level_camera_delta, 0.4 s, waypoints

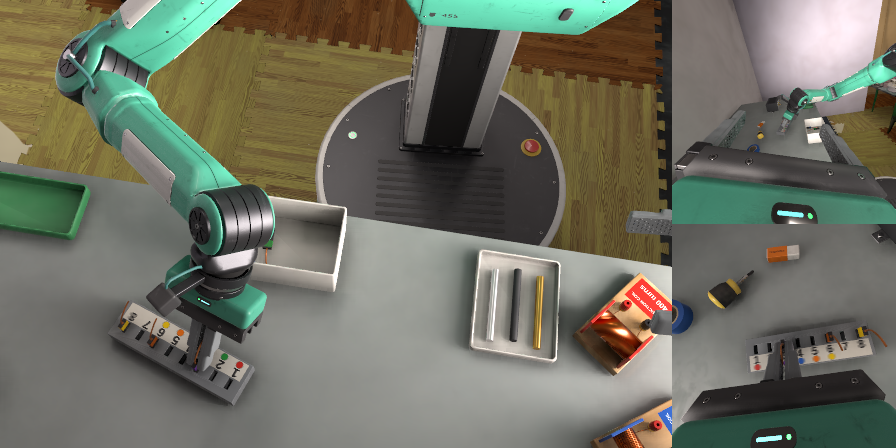R -163 867 236, -26 83 -50, -88 0 47, 4. L 281 580 236, -99 7 11, 13 36 93, 110. Camera 903, 0 90 43, 100 0 0

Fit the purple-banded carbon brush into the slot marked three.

R501502500500500500510 L500500500500500500500
